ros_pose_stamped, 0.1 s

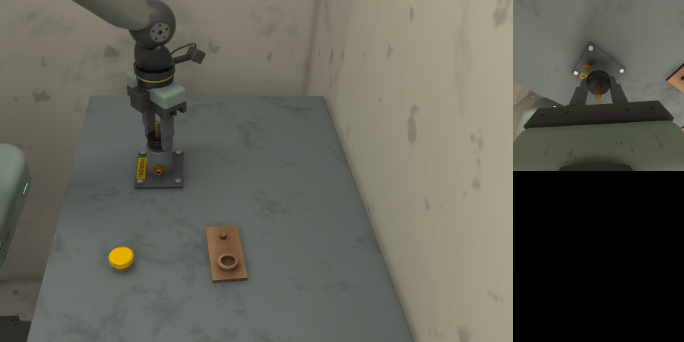R 415 82 80, 1 1 -100, 65 -76 0, 39. Base. Camera 486 -790 684, 11 78 -61, 99 -8 6
pose: {position: {x: 0.4152, y: 0.0819, z: 0.0804}, orientation: {x: -0.938, y: -0.348, z: -0.004, w: 0.002}}
gripper: {position: 0.0389}
base: {forward: 0.0000, left: 0.0000, turn_left: 0.000}

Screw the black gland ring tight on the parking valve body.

pose: {position: {x: 0.4152, y: 0.0818, z: 0.0804}, orientation: {x: -0.938, y: -0.347, z: -0.004, w: 0.002}}
gripper: {position: 0.0539}
